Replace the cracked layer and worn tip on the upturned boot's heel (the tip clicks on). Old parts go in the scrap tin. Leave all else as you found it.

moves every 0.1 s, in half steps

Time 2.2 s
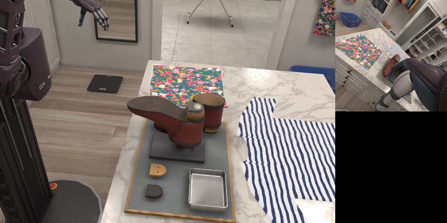C537 R439615528500600500599500489081t513490603i518589604m503590605r489590602l476588586e402560464

R501500502
B503496500
B512486500
B523474500
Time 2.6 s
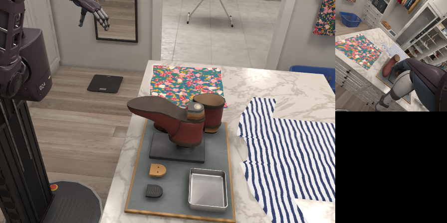C537 R441615526500600500599500489081t513490603i518589604m503590605r489590602l476588586e404560462

B531465500
B533463499
B530466499
B522475500
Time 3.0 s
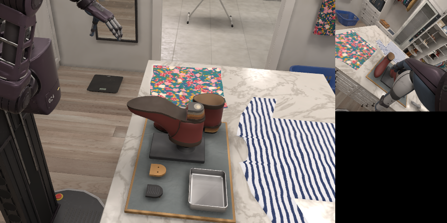C537 R453615508500600501599501489081t513490603i518589604m503590605r489590602l476588586e415560446

B510488500
hold
hold
hold
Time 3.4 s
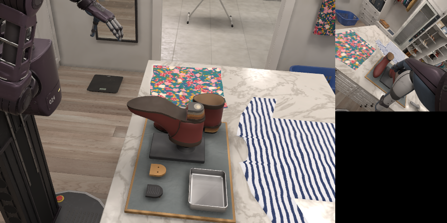C537 R454615507500600500599500489081t513490603i518589604m503590605r489590602l476588586e417560443

hold
hold
hold
R499500503
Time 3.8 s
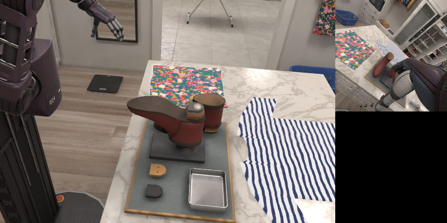C537 R455615506500600500599500489081t513490603i518589604m503590605r489590602l476588586e417560442

hold
hold
hold
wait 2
Ri501500500r500487501l500496502
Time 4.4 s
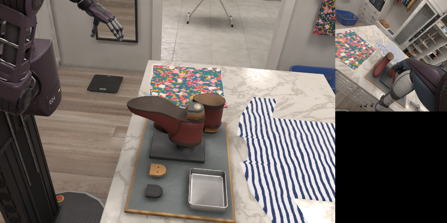C537 R455615506500600500599500489081t513490603i518589604m503590605r489590602l476588586e417560442

Ri502500500m501500500r500463494l502476506
Rm502500500r502448471l505451493
Rr502461456l506451469
Rr502485465l504474462
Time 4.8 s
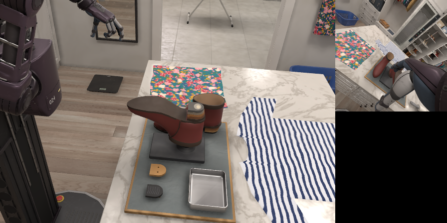C537 R455615506500600500599500489081t513490603i520589604m505590605r491536575l481538578e417560442

Rr501497484l501495473
Rr500500497
Rt500503501i500496501m500496500r500499496l500500496
R515506493t500505501i500492501m500495500l500500498
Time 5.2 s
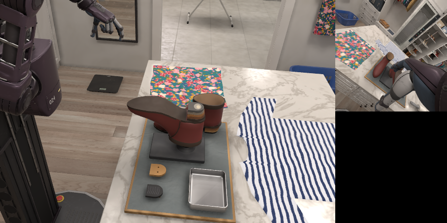C537 R455615506500600500599500489081t513490603i520588605m505589605r492534558l482533551e417560442

R532512481m500495500
R552520467t500506500m500495500r500500499
R568526457t500510502i500497501m500495501
R582532449t500502500i501500500m500498500e540518462
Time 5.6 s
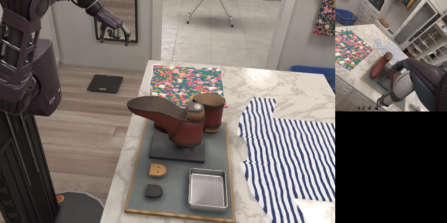C537 R461618502500600500599500489073t513497604i520581605m505583605r492533556l482533550e423562438

R591536444m500499500e544522459
R594536441i500501499e545526458
R596536440e548530460
R596536440499498498500e548534460
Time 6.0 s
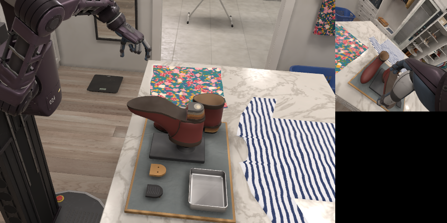C537 R479625490499600500599501489071t513498604i520581605m505581605r492533556l482533550e432567430

R596536440e547536462
R596536440e545538465
R596536440e545542469
R596536440e543544471
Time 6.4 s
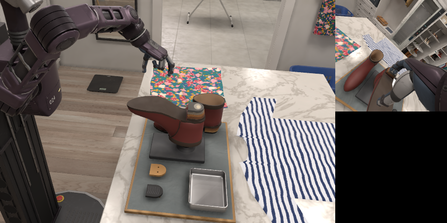C537 R501633476499600500600501490071t513497604i520581605m505581605r492533556l482533550e441575422

R594536441e543546476
R591534444e540546481
R586532447
R575526453
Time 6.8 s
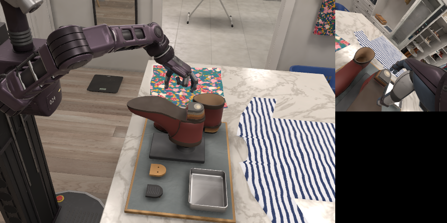C537 R520640464499600500600501490071t513497604i520581605m505581605r492533556l482533550e450585418

R561522462
R544516473
R529510485
R515504493
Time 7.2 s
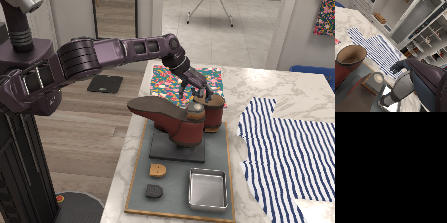C537 R530644458500600500600500490071t513497604i520581605m505581605r492533556l482533550e454591417

hold
hold
hold
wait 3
R497496505
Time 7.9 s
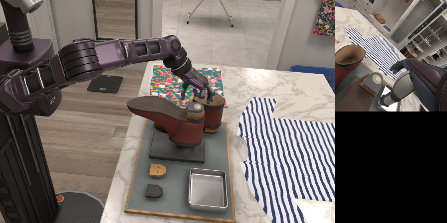C537 R531644457500600500600500490071t513497604i520581605m505581605r492533556l482533550e454591417

R495496506
R495496506
hold
hold
R499502504
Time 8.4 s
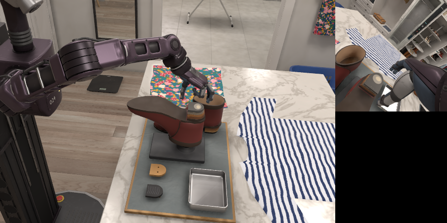C537 R530644458500600500600500490071t513497604i520581605m505581605r492533556l482533550e454591417

R502516514
R506534525
R507544527
R507546523e522530510
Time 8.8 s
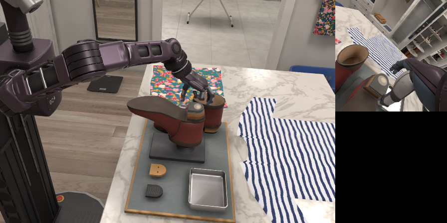C537 R532649461500600500600500490071t513497604i520581605m505581605r492533556l482533550e457594420

R502538514e517528501
R500528506
R497514503
hold
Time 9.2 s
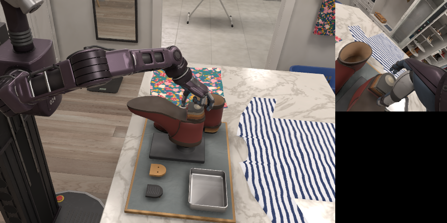C537 R532655463500600500600500490071t513497604i520581605m505581605r492533556l482533550e459597420

hold
hold
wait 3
R498500501t500506500i500493500m500495500
R499500498
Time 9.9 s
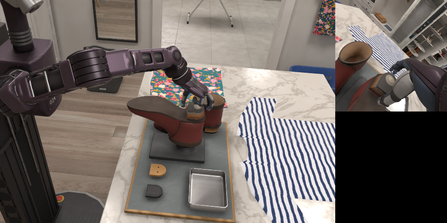C537 R532655463500600500600500490071t513498604i520580605m505581605r492533556l482533550e459598420

Rt500505500i500494500m500495500
R498500501t500505500i500494500m500495500
Rt500505500i500494500m500495500
Rt500505500i500494500m500495500
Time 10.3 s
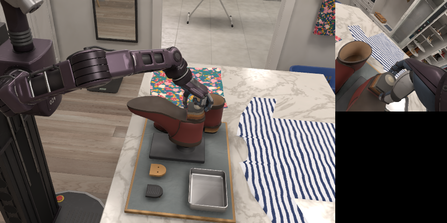C537 R532656462500600500600500490053t513506604i520571605m505573606r492533556l482533550e459598420

Rt500505500i500499500m500495500
Rt499500500m500495500
Rt500507500i500496500m500497499
Rt501524496i499487499m500489497r500501498l500500498
Rt503540489i498479497m500481495r500500497l501500498
Rt504543485i498477496m500479494l501500498
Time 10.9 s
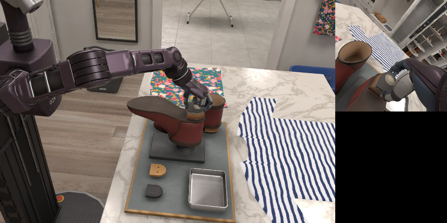C537 R532656462500600500600500490046t513510604i520569605m505569605r492534554l482533549e459598420

Rt504544484i498475494m500477493r500500498l501500498
Ri497473494r500500498
Rr500500498l500500498
Rt505543483r500500498l500500498
hold
Ri497474494r500500498l500501498
R497498503
R497494503
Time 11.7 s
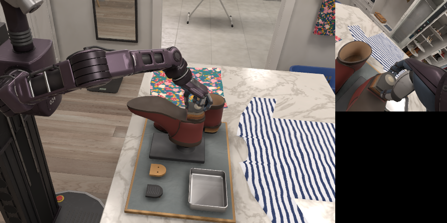C537 R532656462500600500600500490045t513511605i521568605m505568605r492533549l482534544e459598420

R499492503r500501499l500501499
R499490503
R497488503
R497488503
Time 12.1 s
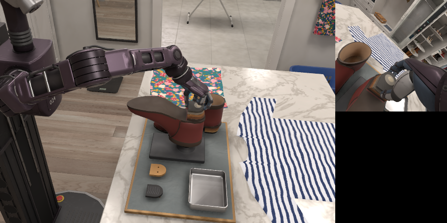C537 R532654462500600500600500490045t513511605i521568605m505568605r492534548l482535543e459597420

Rt506544483r500501499
hold
hold
R499486498t504542485i496476494m500479494r499501499
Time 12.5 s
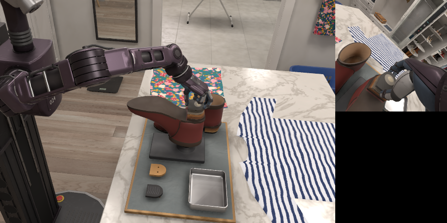C537 R532653462500600500600500490045t514510605i521568605m505568605r492535547l482535543e459597420

R499472492t503538488i496478495m500481495
R500468475t503535490i497479496m500483496
R501474458t502533491i497481496m500484496
R505486436t501532491m500485496
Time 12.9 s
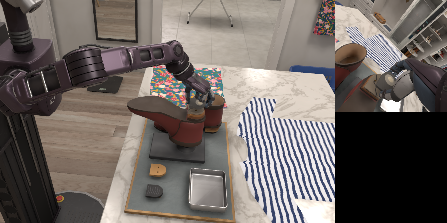C537 R533648458500600500600500490046t515510605i520568605m505568605r491536547l482535543e457596417

R507496418t501530493i498482497
R510516405m501486497
R512534400t501529493i498483497
R514556405m501487497e492534450
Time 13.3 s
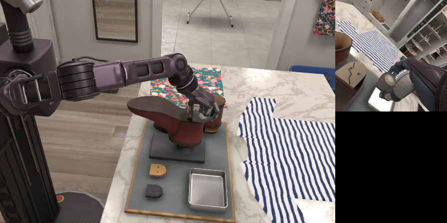C537 R535651439500600500600500490046t514510605i521568605m505568605r491536547l482535543e454600405

R514568414
R514580424t500528494
R512588433
R512594439e507570468
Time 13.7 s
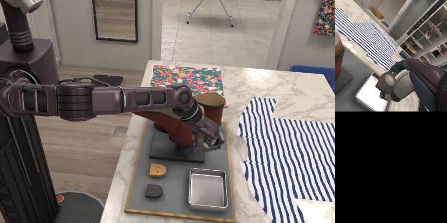C537 R538664425500600500600500490046t514510605i520568605m505568605r491536547l482535543e454609398

R512598446
R510600453
R509598462
R507590470
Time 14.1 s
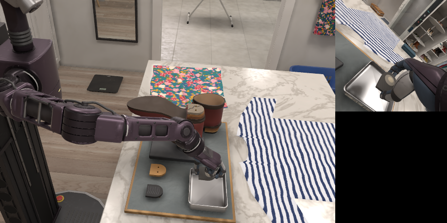C537 R540684414500600500600500490046t512509605i520568605m505568605r491536547l482535543e456622395

R507578481
R503562491
R499548498
R499532503
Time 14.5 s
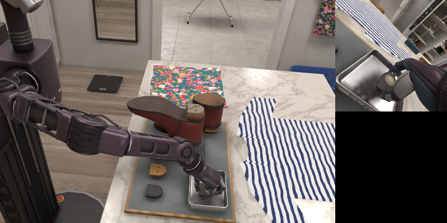C537 R542699410500600500600500490046t512509605i520568605m505568605r491536547l482535543e458631396

R499522503
R499512503
hold
hold
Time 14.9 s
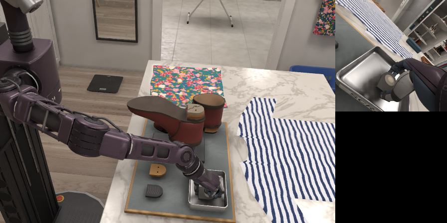C537 R542703410500600500600500490046t512509605i520568605m505568605r491536547l482535543e458633396

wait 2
Rt501515498i499492499m500494499
R497500503t500499500i500499500m500499500
Rt500498500i500502500m500502500
Rt500497500i500504500m500504500
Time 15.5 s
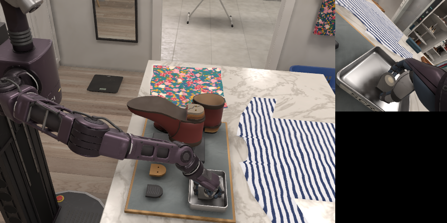C537 R542703410500600500600500490051t512506605i520570605m505569605r491536547l482535543e458633396

Rt500491499i500511500m500511500r500500501l500500501
R498496501t500488499i500512500m501516499r501497503l500499503
R498482501t500493500i500507500m501515499r500498505
R499464503m501507500r500499503l501499504
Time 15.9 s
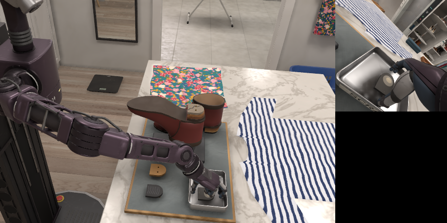C537 R542702410500600500600500490074t512496604i520581605m505584605r492533550l482534545e458632396

R497442511t500501501m500498501r500500502l500500503
R496426520t500501500m500495500r500500502
R495410537
R494400548m500498500r500500502l500500501e497438511
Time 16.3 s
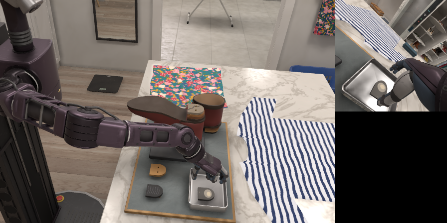C537 R541686415500600500600500490071t512497604i520581605m506581605r492534553l481534548e457624395

R492396559r500500502
R491398564
R489398571r500500502l501499501
R488402575r500500501
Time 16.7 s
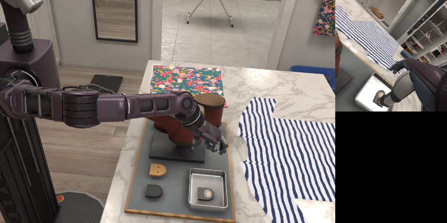C537 R540666427500600500600500490071t512497604i520581605m506581605r492533555l482533550e456612399

R486406580
R485414585
R481424592
R481438598
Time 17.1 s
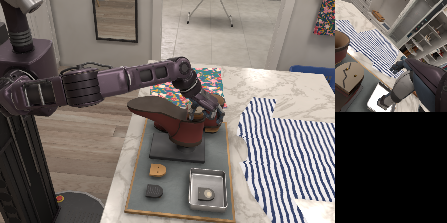C537 R537650444500600500600500490071t512497604i520581605m506581605r492533555l482533550e457603407

R477462600e507466556
R479488593e509476554
R481510573
R485526553
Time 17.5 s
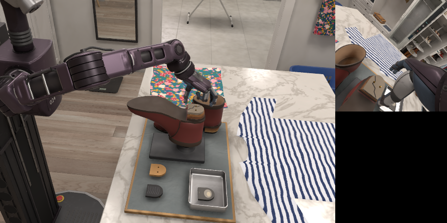C537 R533649460500600500600500490071t512497604i520581605m506581605r492533555l482533550e458598417

R491536530
R494540513
R497534503
R498522501
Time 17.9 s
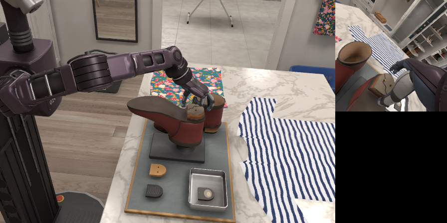C537 R533655463500600500600500490071t512497604i520581605m506581605r492533555l482533550e460600419

R499512503
R497506503
hold
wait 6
R498500501t500506500i500496500m500495500
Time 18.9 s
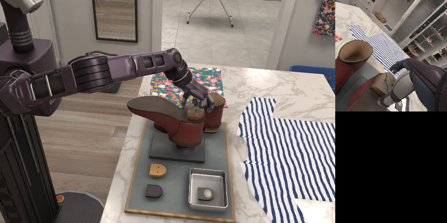C537 R532657463500600500600500490071t512497604i520581605m506581605r492533555l482533550e460601419

hold
Rt500506500i500496500m500495500
Rt500506500i500496500m500495500
Rt500506500i500496500m500495500
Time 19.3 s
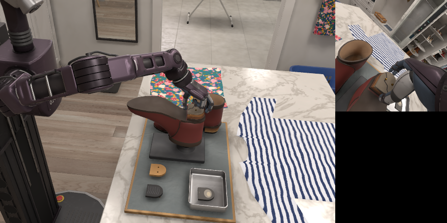C537 R533657462500600500600500490058t512505604i520576605m505575605r492533555l482533550e460601418

Rt500505500i500496500m500495500
Rt500505500i500496500m500495500
Rt500499500i500496500m500500499
Ri500495500m500501500
Rt500506500i500498500m500497500
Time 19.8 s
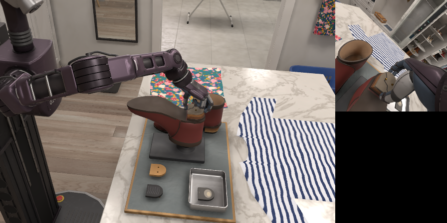C537 R533657462500600500600500490053t512506604i520571605m505572605r492533555l482533550e460601418

Rt501518499i499495500m500492499r500501498l500500498
Rt502527496i499490499m500488498r500500497
Rt502527495i499488499m500487497l501500498
Ri499486499m499486497r500500498l501500498
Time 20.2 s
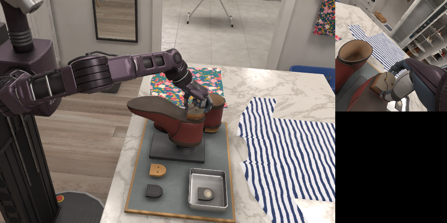C537 R532657462500600500600500490049t513510605i520571605m505571605r492533553l482533548e460601418

Rr500500498
Rm500486497r500500498l500500498
R497496503r500500498l500500498
R497492503
R497480503t502526494i498487498r500500498l500501498
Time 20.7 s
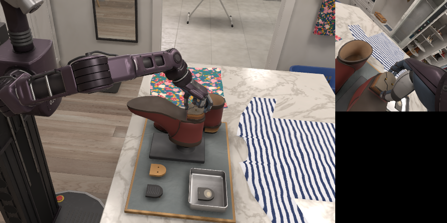C537 R532657462500600500600500490048t513510605i521570606m505570605r492533550l482533545e460600418

R498466501
R501460489
R503460476r500501499l500501499
R507472456
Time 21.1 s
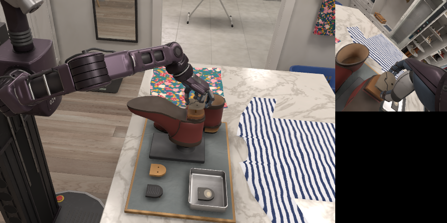C537 R533650460500600500600500490048t513510604i520571605m505570605r492534549l482534544e459598417

R510488438
R513514422
R516532413r499501499
R516552413
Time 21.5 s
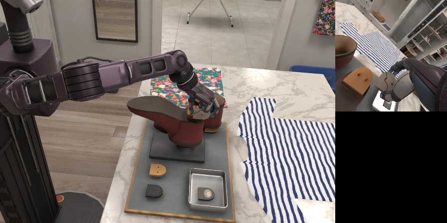C537 R535651448500600500600500490048t513510604i520571605m505570605r492534548l482535543e457601408

R517568421e498538461
R518582431
R516588445
R515596455
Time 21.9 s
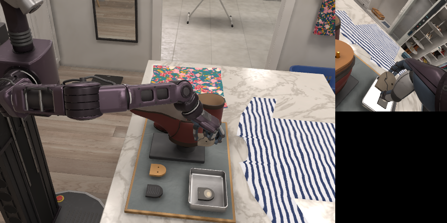C537 R539667431500600500600500490048t513510604i520571605m505570605r491535547l482535543e457610402

R514600464
R511602475
R510598484
R506588494
